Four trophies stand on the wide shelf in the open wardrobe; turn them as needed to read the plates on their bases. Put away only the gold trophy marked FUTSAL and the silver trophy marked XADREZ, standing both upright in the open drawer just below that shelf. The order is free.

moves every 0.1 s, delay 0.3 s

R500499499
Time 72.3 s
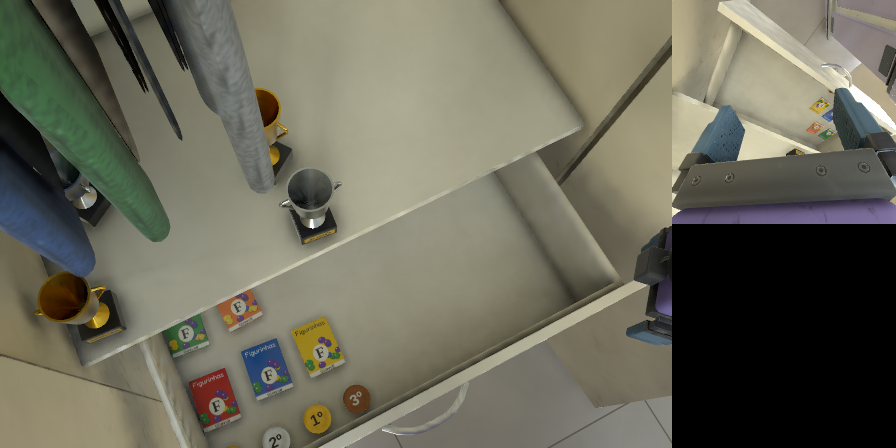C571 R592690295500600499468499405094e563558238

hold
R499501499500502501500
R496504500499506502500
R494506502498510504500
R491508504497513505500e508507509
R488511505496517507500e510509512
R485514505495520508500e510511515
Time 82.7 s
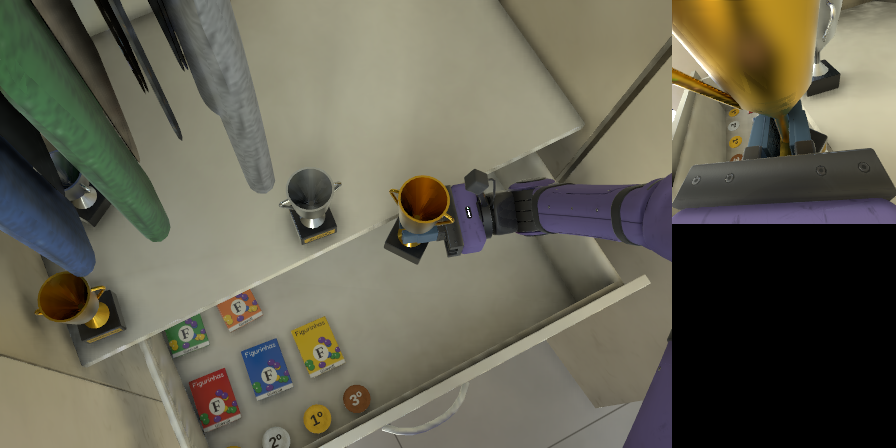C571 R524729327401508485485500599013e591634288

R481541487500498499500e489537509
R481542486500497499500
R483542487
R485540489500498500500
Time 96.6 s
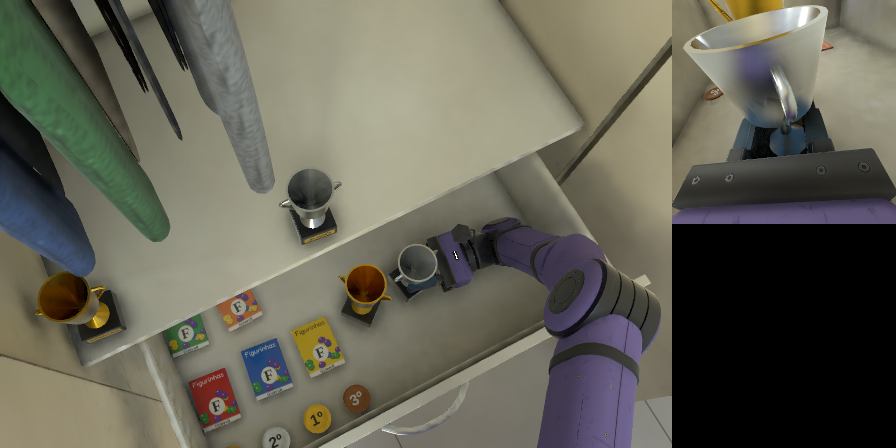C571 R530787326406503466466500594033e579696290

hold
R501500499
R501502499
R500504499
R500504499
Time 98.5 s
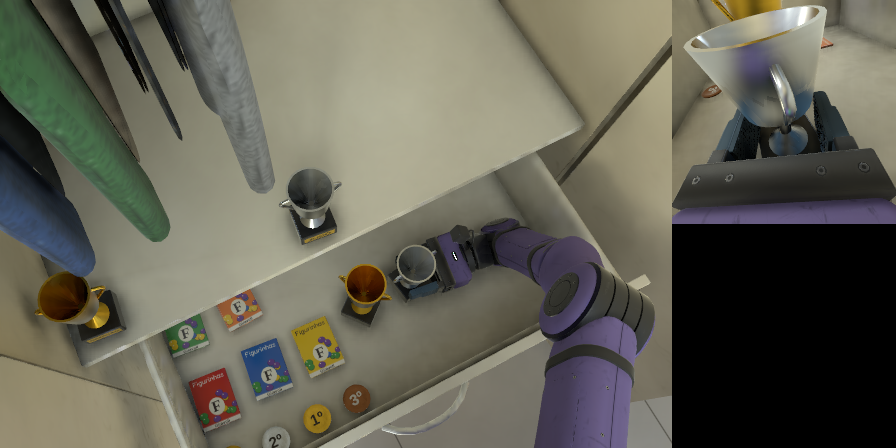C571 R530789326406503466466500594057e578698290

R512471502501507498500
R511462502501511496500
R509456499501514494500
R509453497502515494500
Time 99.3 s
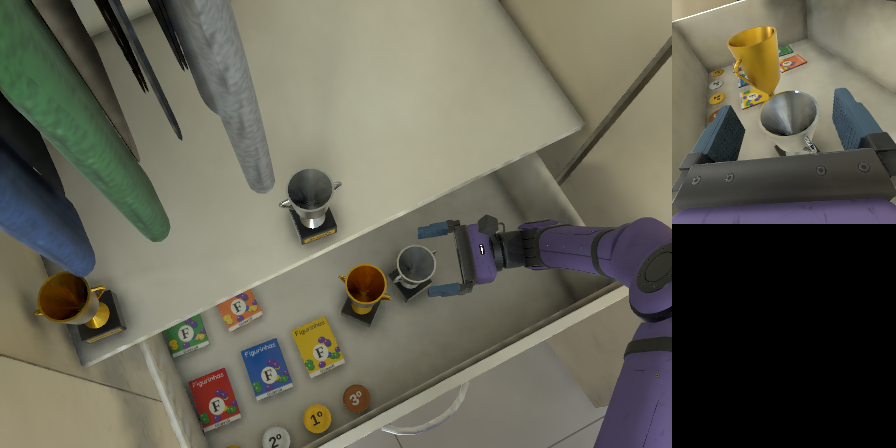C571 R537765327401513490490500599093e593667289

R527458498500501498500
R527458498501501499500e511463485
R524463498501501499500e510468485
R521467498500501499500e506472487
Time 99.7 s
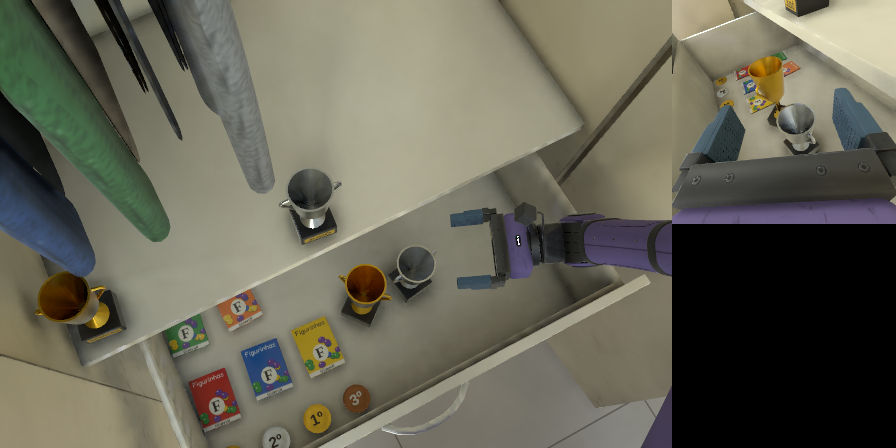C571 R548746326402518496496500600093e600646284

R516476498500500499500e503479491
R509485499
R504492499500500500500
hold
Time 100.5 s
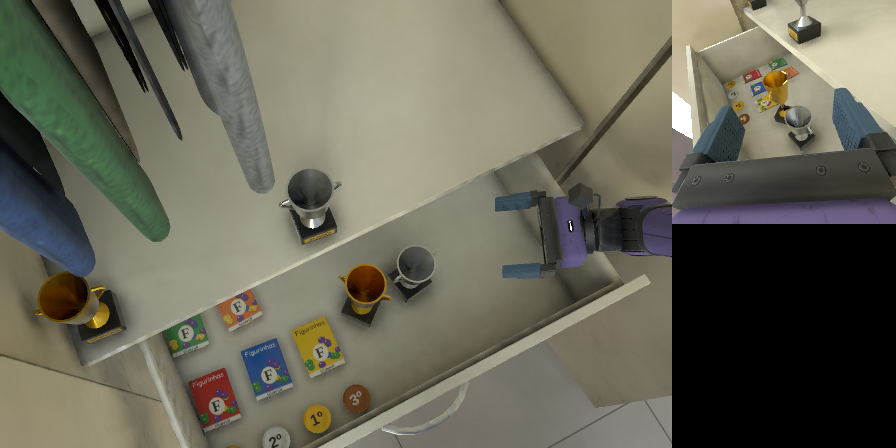C571 R560728326402521498498500600093e605627277

hold
hold
hold
hold
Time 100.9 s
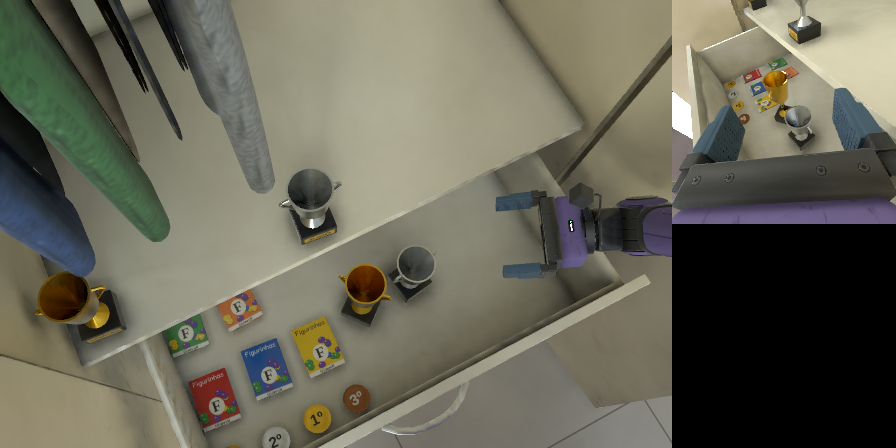C571 R560728326402520498498500600093e605627277

hold
hold
hold
hold
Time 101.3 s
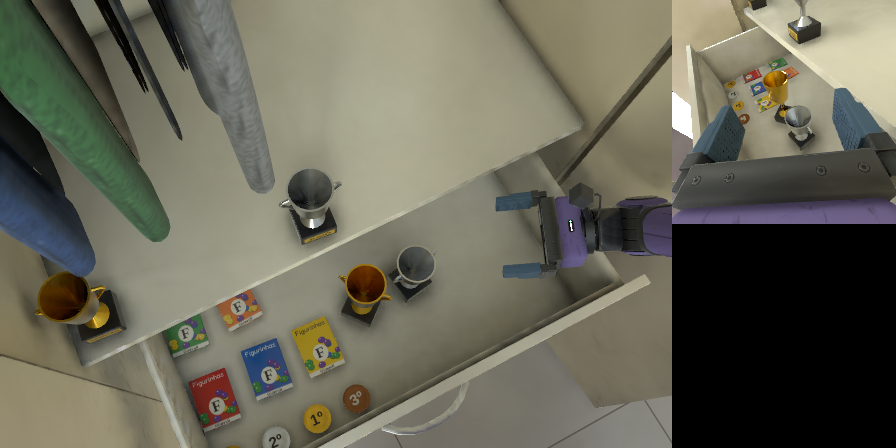C571 R560728326402520498498500600093e605627277

done
